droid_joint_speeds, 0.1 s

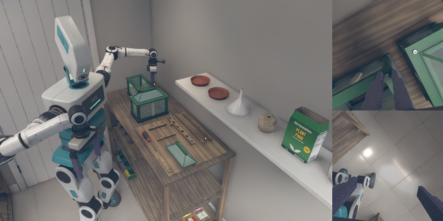R joints 159 73 -130 119 -62 105 -137, 320 -349 342, 0 0 -100, 0 -100 0, 128. L joints 63 111 -75 79 -78 85 -5, 202 702 173, -3 -3 -100, 46 -89 1, 18. Torso joints 395. Base. Camera 888 -999 1159, -26 79 -56, 95 32 0

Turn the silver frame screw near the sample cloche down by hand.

[0.00, -0.01, 0.00, 0.01, 0.01, 0.00, 0.01, 0.00, -0.22, 0.02, 0.07, -0.04, 0.16, -0.09, 2.13, 0.86, 0.000, 0.000, 0.000, 0.00]
